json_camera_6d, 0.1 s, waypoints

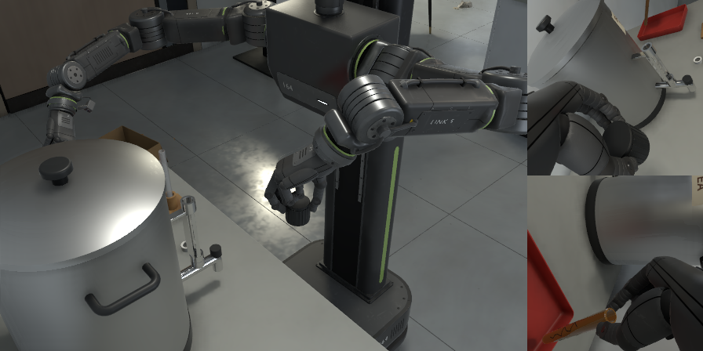R -482 -29 1251, -47 85 22, 54 48 -69, 5, tips 13 26 104, 13 49 105, 6 38 53, -9 36 47, -18 35 43. L 52 45 837, 4 81 59, 99 3 -12, 31, tips 12 -17 104, 20 -60 105, 5 -61 105, -9 -36 47, -18 -35 43. Base. Camera 875, -4 -81 -59
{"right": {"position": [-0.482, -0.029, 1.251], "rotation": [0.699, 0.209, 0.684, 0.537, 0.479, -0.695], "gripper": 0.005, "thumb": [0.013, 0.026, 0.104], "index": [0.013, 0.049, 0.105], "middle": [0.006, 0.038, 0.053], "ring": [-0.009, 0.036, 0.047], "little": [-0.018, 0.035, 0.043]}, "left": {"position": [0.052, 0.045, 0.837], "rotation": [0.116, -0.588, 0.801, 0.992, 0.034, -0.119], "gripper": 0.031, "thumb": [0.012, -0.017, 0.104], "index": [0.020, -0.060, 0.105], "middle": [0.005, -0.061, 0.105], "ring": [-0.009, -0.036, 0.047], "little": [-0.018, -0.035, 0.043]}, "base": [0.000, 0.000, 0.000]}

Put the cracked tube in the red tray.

{"right": {"position": [-0.481, -0.010, 1.265], "rotation": [0.702, 0.212, 0.680, 0.531, 0.481, -0.698], "gripper": 0.000, "thumb": [0.014, 0.040, 0.099], "index": [0.015, 0.036, 0.100], "middle": [0.006, 0.038, 0.053], "ring": [-0.008, 0.035, 0.047], "little": [-0.018, 0.035, 0.043]}, "left": {"position": [0.052, 0.045, 0.837], "rotation": [0.107, -0.591, 0.800, 0.994, 0.033, -0.109], "gripper": 0.016, "thumb": [0.013, -0.031, 0.101], "index": [0.019, -0.051, 0.103], "middle": [0.005, -0.054, 0.103], "ring": [-0.009, -0.036, 0.047], "little": [-0.018, -0.035, 0.043]}, "base": [0.000, 0.000, 0.001]}
